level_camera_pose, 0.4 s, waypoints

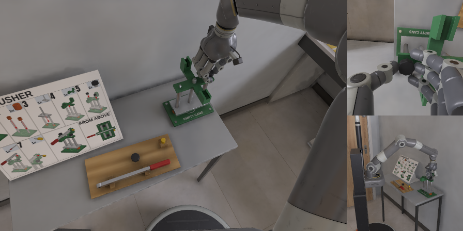R 176 578 518, 0 100 0, -90 0 -44, 27, tips 0 -24 174, 30 18 175, 0 27 178, -30 17 176. Base. Camera 804, 6 87 49, 100 -7 0
R544645379500600500410500456027t500500500i500500500m500500500r500500500 B500500500

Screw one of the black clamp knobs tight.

R544644379500600500403500525013t500510498i500499501m500490498r500499501
